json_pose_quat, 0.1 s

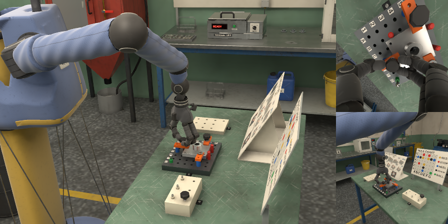R 671 -120 76, 0 0 -100, 71 -70 0, 25, tips 0 -26 158, 15 23 160, -15 21 160. Base. Camera 871 -1678 945, -15 90 -42, 99 14 -6
{"arm": {"position": [0.671, -0.120, 0.076], "rotation": [0.000, -0.922, -0.386, -0.002], "gripper": 0.025, "thumb": [0.000, -0.026, 0.158], "index": [0.015, 0.023, 0.160], "middle": [-0.015, 0.021, 0.160]}, "base": [0.000, 0.000, 0.000]}

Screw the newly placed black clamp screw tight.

{"arm": {"rotation": [0.000, -0.923, -0.386, -0.001], "gripper": 0.010, "thumb": [0.000, -0.022, 0.157], "index": [0.015, 0.021, 0.159], "middle": [-0.015, 0.019, 0.159]}}
